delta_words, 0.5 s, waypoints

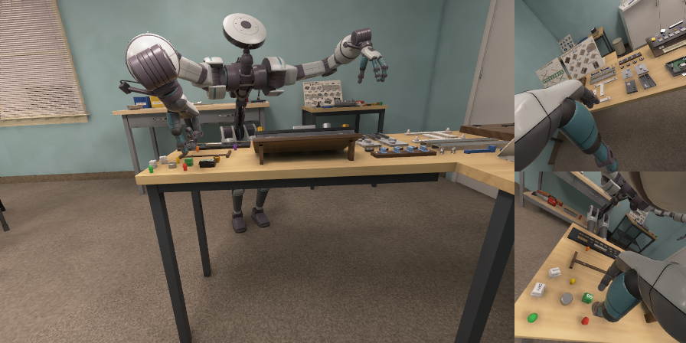R -223 141 721, 2 100 5, 28 -5 96, 15, tips 21 33 153, 23 83 155, 9 54 93. L 599 -51 1320, 0 100 0, -30 0 95, 119, tips 22 14 152, 30 -130 154, 6 -130 154. Base. Camera 969, -2 31 95, 100 5 0

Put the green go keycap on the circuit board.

R left 10 down 35 away 10 tipaway 0 close 1t500500500i500500499m500500500 L right 0 tipaway 0 B500500500
